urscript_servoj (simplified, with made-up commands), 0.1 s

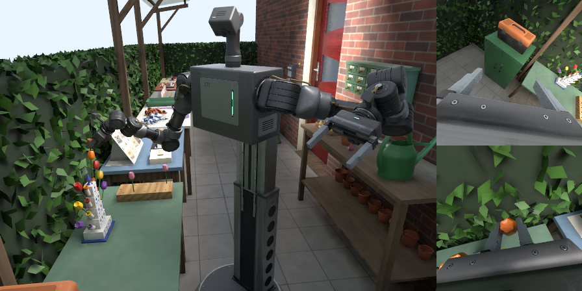R joints -3 29 24 121 4 -86 -158, 448 -619 402, 50 -60 -62, -69 -71 14, 30. L joints 110 136 -66 138 -65 27 -80, 251 524 618, 81 -23 -54, -20 -97 10, 110. Torso joints 930. Base. Camera 900 811 890, -64 -68 -35, -72 69 -2
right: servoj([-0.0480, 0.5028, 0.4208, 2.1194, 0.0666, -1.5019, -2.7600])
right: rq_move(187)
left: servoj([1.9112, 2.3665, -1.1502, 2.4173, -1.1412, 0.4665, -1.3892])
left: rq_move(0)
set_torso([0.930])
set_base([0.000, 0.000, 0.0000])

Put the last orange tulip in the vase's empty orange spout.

right: servoj([0.1147, 0.4400, 0.4111, 2.0797, -0.1345, -1.5325, -2.7860])
right: rq_move(255)
left: servoj([1.9116, 2.3670, -1.1509, 2.4167, -1.1411, 0.4672, -1.3903])
set_base([0.000, 0.000, 0.0004])
